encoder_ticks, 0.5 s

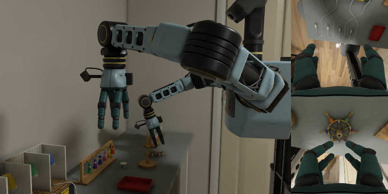R joints 87 70 -110 86 92 -86 94, 396 -447 871, -32 -7 -94, 22 -98 0, 28, tips 19 -22 131, 19 22 131, -19 22 131, -19 -22 131. L joints 123 56 -107 103 -70 97 -45, 453 254 1131, 0 0 -100, 0 -100 0, 112, tips 19 66 131, 19 -66 131, -19 -66 131, -19 66 131. Torso joints 727. Base. Camera 267 1004 1290, 14 -98 -13, -99 -14 1
3038,2843,794,3032,3093,1070,3115,28,19,-22,131,19,22,131,-19,22,131,-19,-22,131,3451,2689,836,3221,1253,3154,1541,112,19,66,131,19,-66,131,-19,-66,131,-19,66,131,727,0,0,2048

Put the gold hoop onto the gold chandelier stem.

2985,2812,787,2991,3092,1127,3108,28,19,-22,131,19,22,131,-19,22,131,-19,-22,131,3451,2689,836,3221,1253,3154,1541,112,19,66,131,19,-66,131,-19,-66,131,-19,66,131,727,0,0,2048
